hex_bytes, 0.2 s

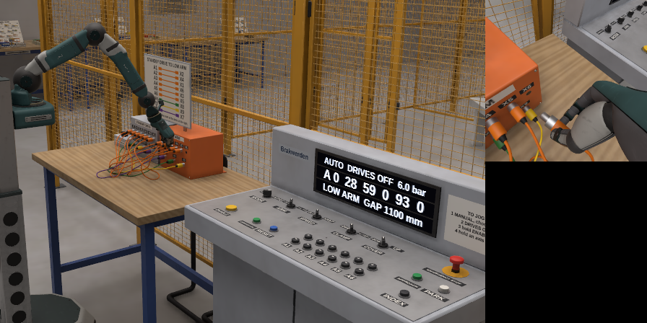R -339 793 2968, -9 86 51, 76 39 -52, 2, tips 18 35 124, 16 60 125, 7 45 63. Base. Camera 1824, 0 28 96, 100 -2 0

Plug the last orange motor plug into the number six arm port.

8F592D94E7CB99090DFFF800800800800800800800800800800800800
